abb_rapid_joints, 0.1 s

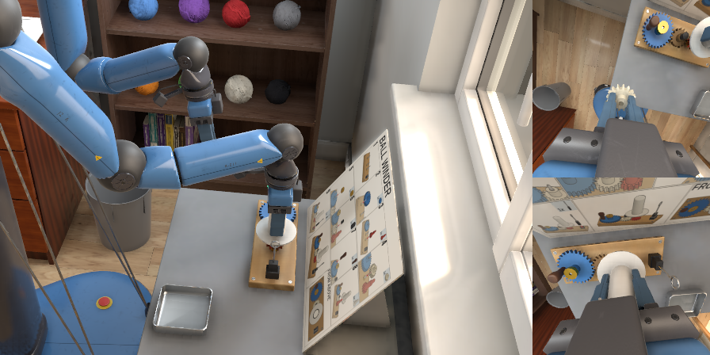R joints -16 23 74 0 -97 16, 556 -80 103, 0 0 -100, 0 -100 0, 39. L joints -18 -7 124 0 -107 18, 397 115 174, 17 -5 -98, -1 -100 5, 21. Torso joints 730. Base. Camera 466 -1114 1124, 4 76 -65, 100 -1 6
T_ROB_R: MoveAbsJ [-15.9,22.9,74.2,0.0,-97.1,16.0], vmax, fine, tool0;
T_ROB_R: g_MoveTo 38.6;
T_ROB_L: MoveAbsJ [-17.9,-6.8,124.4,-0.3,-107.4,17.7], vmax, fine, tool0;
T_ROB_L: g_MoveTo 20.5;
Set_torso [730.0];
Set_base [0.0,0.0,0.0];

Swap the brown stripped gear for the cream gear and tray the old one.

T_ROB_R: MoveAbsJ [-15.9,23.2,77.9,0.0,-101.2,16.0], vmax, fine, tool0;
T_ROB_R: g_MoveTo 28.6;
T_ROB_L: g_MoveTo 0.2;
Set_base [0.0,0.1,0.0];
